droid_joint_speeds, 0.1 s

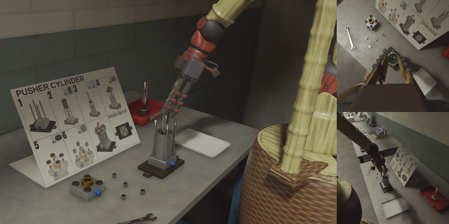R joints -22 -17 47 114 39 24 -79, 410 236 215, 16 35 -93, 92 -40 1, 32. Torso joints 265. Base. Camera -470 909 641, 74 -56 -37, -58 -81 9

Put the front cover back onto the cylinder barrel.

[-0.38, 0.24, -0.48, 0.11, -0.64, -0.07, 1.19, 0.45, 0.000, 0.000, 0.000, 0.00]
